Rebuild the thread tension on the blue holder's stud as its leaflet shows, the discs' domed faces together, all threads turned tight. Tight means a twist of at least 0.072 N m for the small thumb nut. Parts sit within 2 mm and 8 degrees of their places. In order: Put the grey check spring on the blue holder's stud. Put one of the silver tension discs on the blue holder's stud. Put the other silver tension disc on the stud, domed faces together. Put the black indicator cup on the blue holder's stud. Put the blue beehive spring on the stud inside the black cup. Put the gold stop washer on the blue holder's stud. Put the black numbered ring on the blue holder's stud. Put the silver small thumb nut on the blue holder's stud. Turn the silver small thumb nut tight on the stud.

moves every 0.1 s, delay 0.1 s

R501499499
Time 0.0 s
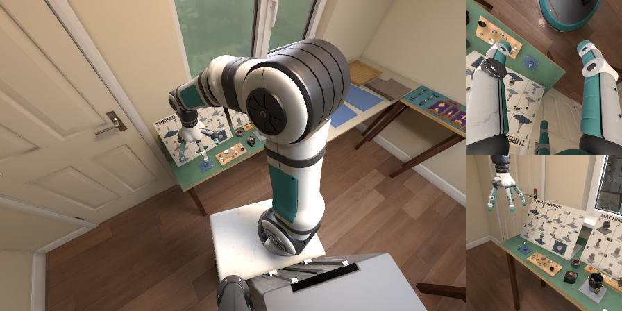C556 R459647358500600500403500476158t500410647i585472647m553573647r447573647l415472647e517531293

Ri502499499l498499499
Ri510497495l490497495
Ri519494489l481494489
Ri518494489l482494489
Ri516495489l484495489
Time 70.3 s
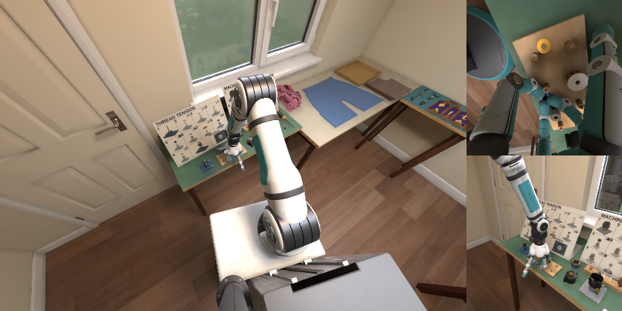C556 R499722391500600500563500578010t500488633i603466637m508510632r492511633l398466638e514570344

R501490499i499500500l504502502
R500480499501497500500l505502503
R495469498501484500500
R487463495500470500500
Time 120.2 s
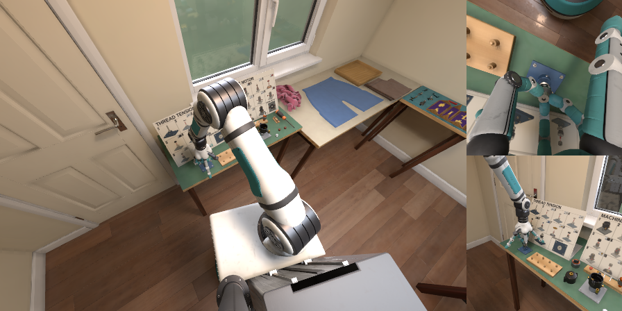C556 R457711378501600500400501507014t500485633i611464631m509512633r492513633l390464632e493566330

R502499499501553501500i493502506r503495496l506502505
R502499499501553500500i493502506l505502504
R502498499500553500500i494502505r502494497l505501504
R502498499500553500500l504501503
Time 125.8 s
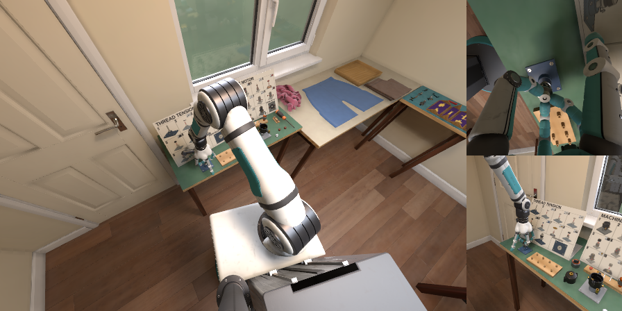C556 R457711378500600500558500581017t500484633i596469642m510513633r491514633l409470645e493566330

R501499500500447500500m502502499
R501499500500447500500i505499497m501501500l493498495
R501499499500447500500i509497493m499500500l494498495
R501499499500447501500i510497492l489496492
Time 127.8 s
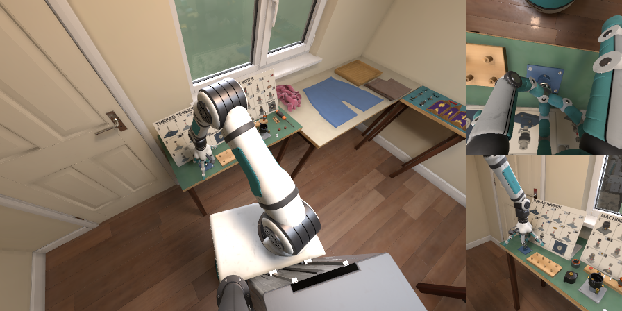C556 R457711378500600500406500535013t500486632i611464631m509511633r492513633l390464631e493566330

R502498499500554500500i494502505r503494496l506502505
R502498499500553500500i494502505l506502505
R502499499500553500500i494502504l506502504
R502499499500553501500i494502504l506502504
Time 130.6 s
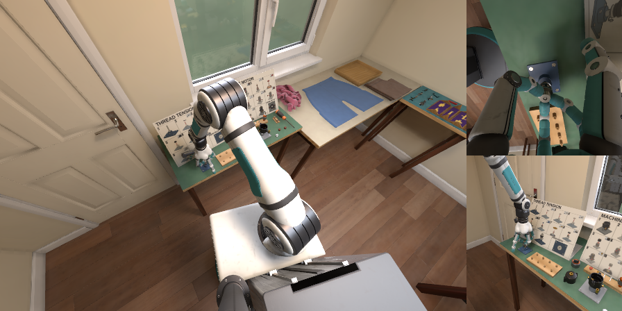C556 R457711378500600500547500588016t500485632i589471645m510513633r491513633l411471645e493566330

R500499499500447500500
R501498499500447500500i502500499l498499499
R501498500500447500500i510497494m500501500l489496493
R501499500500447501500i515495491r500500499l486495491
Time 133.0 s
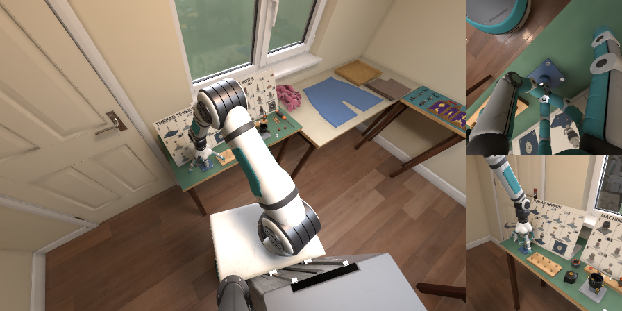C556 R457711378500600500459500591013t500487632i603467637m509511632r492513632l396466636e493566330

Ri493502504l506502504
R502499499500500500500t500506496m494496495r503494496
Rt500510493i496501503m492493493r505491494l504501503
R502498499500506500500t500510492i496501502m492492492r505490493l504501502
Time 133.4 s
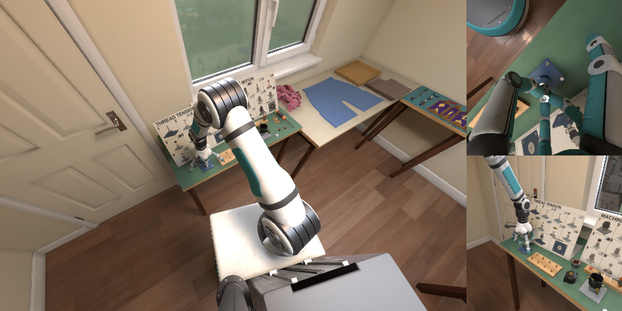C556 R457711378500600500461500592013t500487632i595469642m509511632r493513632l402468641e493566330

R502498499500525500500t500510492i496501503l502501501
R502498499500543500500i496501502r506490492
R502498499500552500500m492492492l502501501
R502498499500553500500l503501501
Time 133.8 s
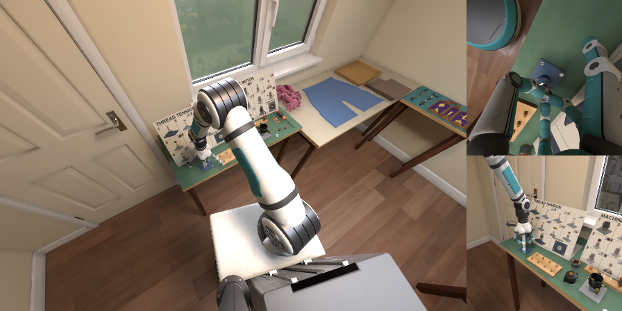C556 R457711378500600500494500600012t500487632i591470644m509511632r493513632l405469643e493565330

R502498499500553500500
R502498499500551500500m491492492l503501501
R502498499500534501500
hold
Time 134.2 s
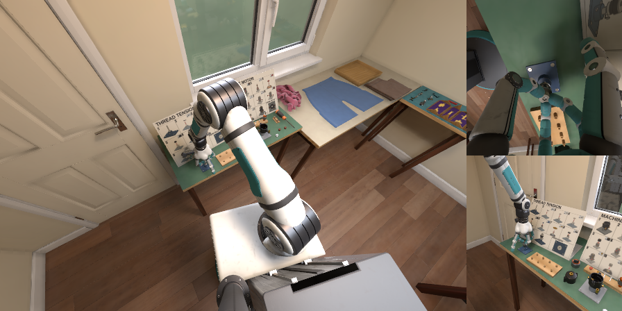C556 R457711378500600500565500576012t500487632i589471645m510510632r494513632l409471644e493566330

R502499499500503500500
Rm489493492r503489493l501500501
hold
R502498498500499500500t500509494m492494494r503491494
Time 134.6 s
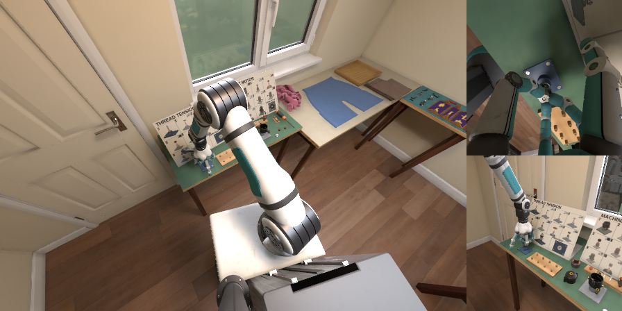C556 R457711378500600500574500567012t500487632i589471645m510510632r494514632l410471645e493566330

Rt500503498m497498498r501496498
R503499498500498500500t500499500m501500500r500500499l500500499
Rm501501500r500501500
R502499499500496500500r499501500l499500499
R501499499500482500500t500499499m500502499r499501500
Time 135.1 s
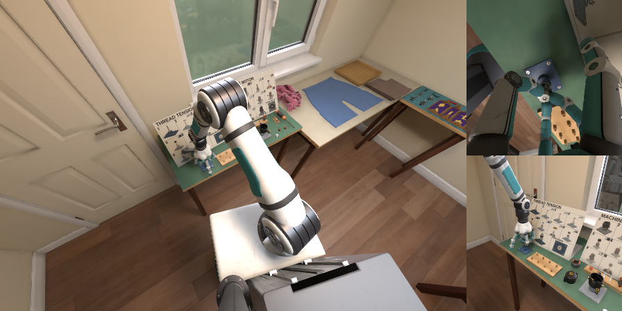C556 R457711378500600500573500568015t500485633i589471645m512510633r494514632l411471645e493565330

R501499499500466500500t500498499m500503499r498502500
R501499499500456500500t500497499m501503499r498502500
R501499500500453501500t500498500
R501499500499453500500i504499498m500501500r499500500l496499498
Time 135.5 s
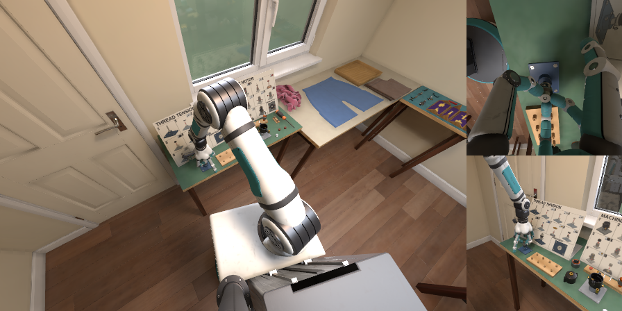C556 R457711378500600500539500592019t500483632i589471645m512513632r493516632l410471644e493565330

R501499500500455500500t500501500i523493484m498501500r498497500l477492485
R501499499500471500500t500504500m496498500r500494500
R501498499500492500500
R501498499500516500500t500504500m497497500r502496500
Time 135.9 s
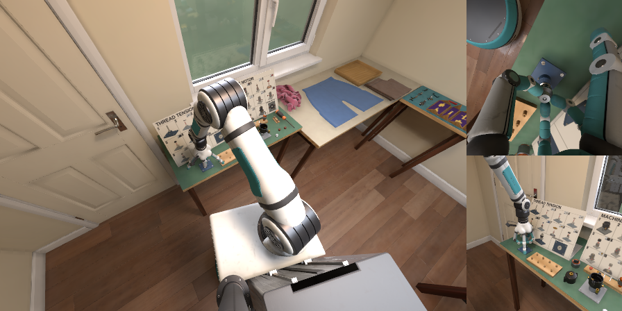C556 R457711378500600500480500598018t500484632i606466635m511514632r491514633l393465634e493566330

R501499499500535500500t500499500m499500500r500499499
R501499499500544500500t500504497i500500501m498497497r502496496l502501501
R501499499500547500500t500508493i498501502m495494494r504492493l505502504
R501499499500547500500t500511491i494502505m494492492r506490491l506502505
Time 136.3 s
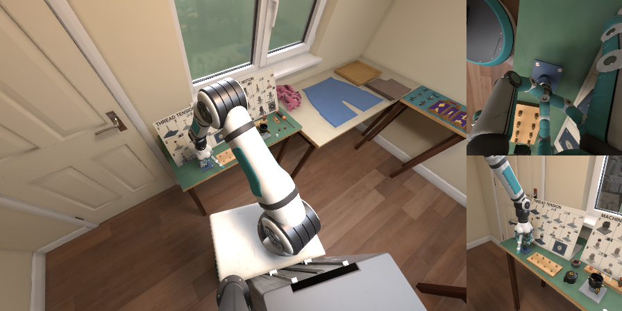C556 R457711378500600500521500598014t500485632i612464629m510513632r492513633l388464630e493566330

R501499499501545500500t500510492i494502505m493493493r506491493l506502505
R502498499501530500500i494502505m492493494r505490493l506502505
R501498500i494502505r503490493l506502505
Rt500510493i494502504m490494493r502489493l506502504
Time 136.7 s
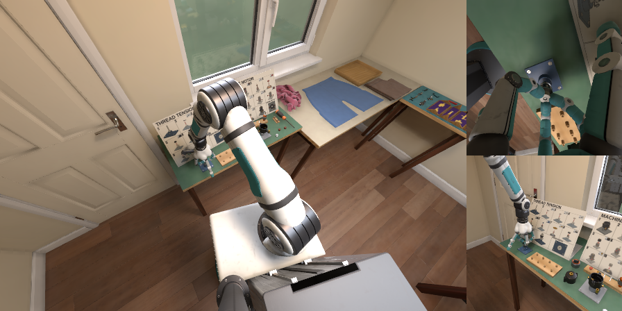C556 R457711378500600500572500569012t500487631i606466634m511511632r494513632l395466636e493566330

R501499500500500501500i494502504l506502504
Ri493502504l507502504
Ri493502504l507502504
Rt500508494i495501503m493495495r503492495l505501503
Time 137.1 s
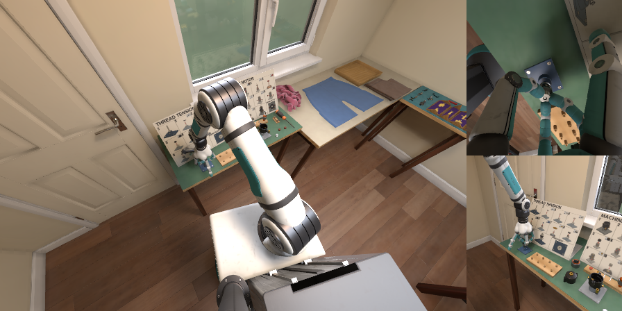C556 R457711378500600500573500568012t500487631i599468640m511511632r494513632l402468640e493566330

Rt500503498i501500500m497498498r501497498l499500500
R501498499500499500500t500499500i505499497m501500500r500501500l495499497
Rl496499497
R501497499500499500500t500499500m501501500r499501500
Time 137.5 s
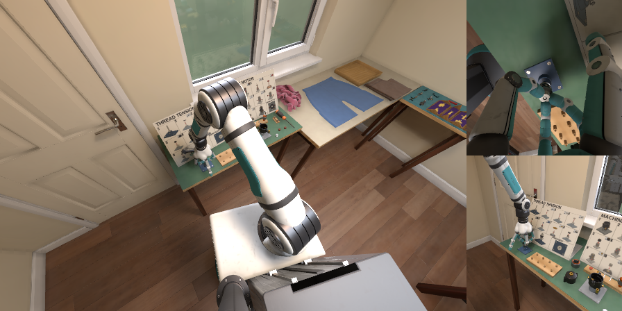C556 R457711378500600500573500568013t500486632i597469641m511511632r494513632l404469642e493565330

R501491499500500500500t500499499
R501483499t500497499m501503499r498502499
R502476499500489500500t500493500i504498498m503506500r495505500l495498497
R502473499500475500500t500493501i508497495m502506500r494505500l492497495
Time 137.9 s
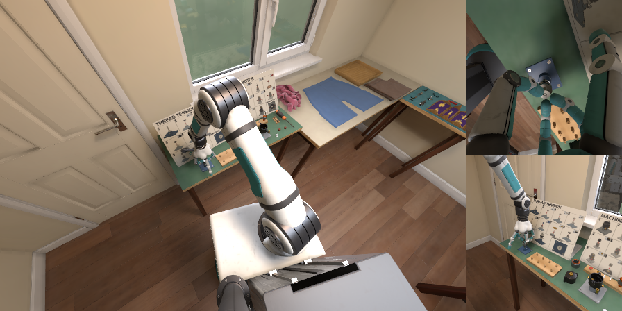C556 R457707378500600500573500569017t500484631i600468639m512512632r493514632l402468640e494563329

R503472497500466500500i509497493m501504501r495503501l491497494
R504472495500463500500i507498494m500502501l491497493
R506473492500461500500l493498494
R507474490500461500500
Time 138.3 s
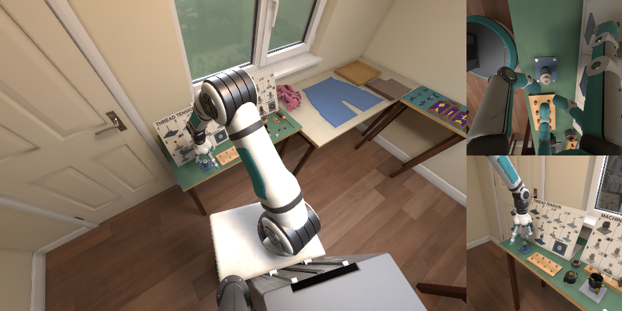C556 R458696377500600500535500594029t500477632i608465634m514518632r487519632l393465634e498556324

R507477490500465500500m500501500l497499497
R506480492500470500500i504498496
R504488495499481500500
R502495497
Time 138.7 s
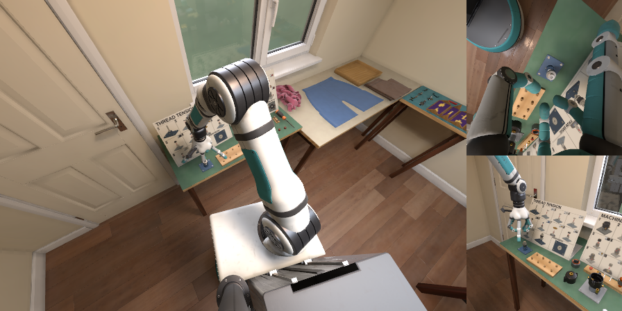C556 R460686374500600500484499599030t500477632i609465633m514518633r487519633l388464630e502548318

Ri504499496
hold
hold
Ri502499498
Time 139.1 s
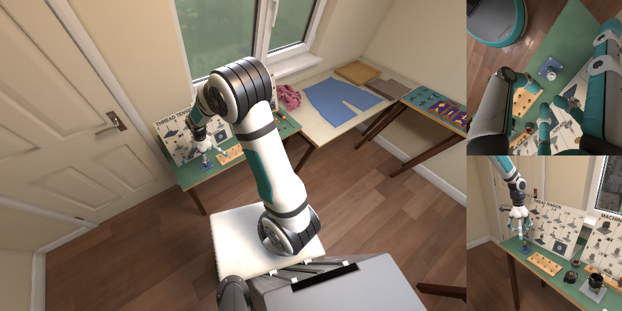C556 R460685373500600499478500598030t500477632i610464632m514519633r487519633l388463629e502548318

hold
hold
Ri504499496
hold
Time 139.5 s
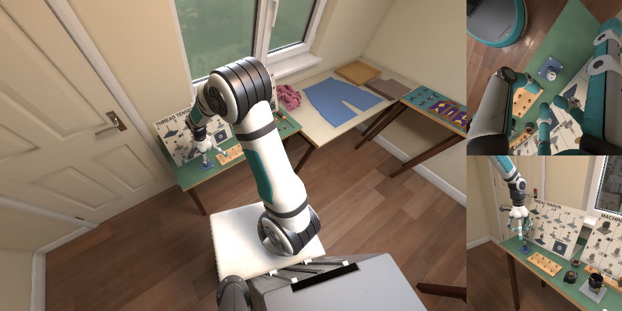C556 R460685373500600499478501598030t500477632i610464632m514519633r487519633l388463629e502548318

hold
hold
hold
hold
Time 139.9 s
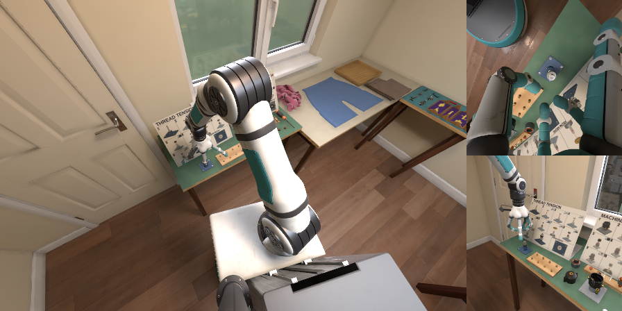C556 R460685373500600499478501598030t500477632i610464632m514519633r487519633l388463629e502548318

done
